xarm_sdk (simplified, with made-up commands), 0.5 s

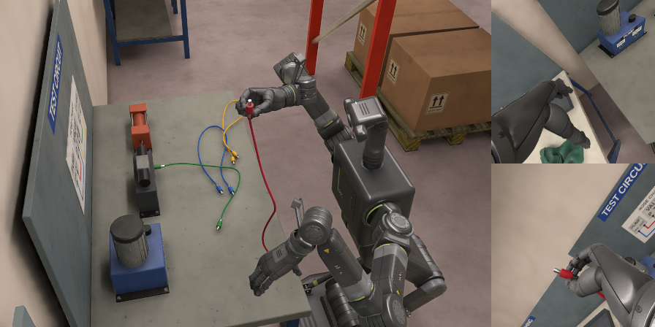R 448 68 1527, 49 86 13, 87 -50 0, 11, tips 14 32 124, 23 59 126, 6 56 125, -10 43 56, -22 42 51. L 435 352 1192, -12 0 -99, -99 0 12, 96, tips 15 12 123, 21 -106 124, 4 -106 125, -13 -107 122, -28 -104 102. Base. Camera 684 1055 2264, -17 -72 -67, -98 21 1
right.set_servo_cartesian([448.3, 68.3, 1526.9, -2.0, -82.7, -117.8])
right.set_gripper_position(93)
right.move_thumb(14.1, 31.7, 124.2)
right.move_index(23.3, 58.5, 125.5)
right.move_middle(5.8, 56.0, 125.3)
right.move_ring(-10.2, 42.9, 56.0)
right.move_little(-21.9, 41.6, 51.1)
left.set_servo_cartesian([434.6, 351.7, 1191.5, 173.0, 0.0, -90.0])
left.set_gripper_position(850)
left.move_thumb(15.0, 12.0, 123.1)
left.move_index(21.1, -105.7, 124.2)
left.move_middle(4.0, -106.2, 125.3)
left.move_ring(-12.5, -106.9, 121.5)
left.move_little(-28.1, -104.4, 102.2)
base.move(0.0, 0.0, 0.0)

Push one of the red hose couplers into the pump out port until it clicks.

right.set_servo_cartesian([448.4, 69.2, 1526.9, -1.5, -82.7, -118.2])
right.set_gripper_position(0)
right.move_thumb(17.4, 53.5, 116.3)
right.move_index(21.1, 45.0, 120.3)
right.move_middle(5.4, 47.1, 120.9)
right.move_ring(-10.5, 42.5, 55.6)
right.move_little(-21.5, 41.6, 51.0)
left.set_servo_cartesian([434.8, 352.3, 1191.4, 173.0, 0.0, -89.9])
base.move(20.6, 3.1, 0.1)
